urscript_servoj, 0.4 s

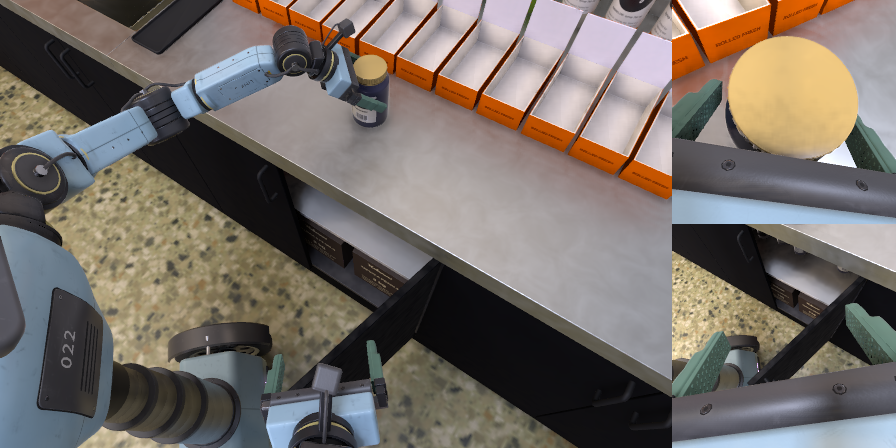R joints 57 32 -34 115 -89 87 -21, 412 -54 1165, 7 75 -66, 100 -3 6, 110. L joints 29 51 -7 81 -128 57 -1, 592 528 1013, 77 2 -64, 3 -100 0, 110. Torso joints 342. Camera 449 -162 1746, 1 45 -89, 99 -16 -7
servoj([0.9910, 0.5514, -0.5879, 2.0027, -1.5572, 1.5180, -0.3638]) # right
rq_move(0) # right
servoj([0.5003, 0.8952, -0.1255, 1.4175, -2.2415, 1.0027, -0.0113]) # left
rq_move(0) # left
set_torso([0.342])

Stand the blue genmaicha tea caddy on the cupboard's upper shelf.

servoj([0.9924, 0.5490, -0.5897, 1.9974, -1.5579, 1.5182, -0.3659]) # right
servoj([0.5409, 0.8685, -0.1530, 1.3546, -2.2493, 0.9872, -0.0416]) # left
rq_move(102) # left
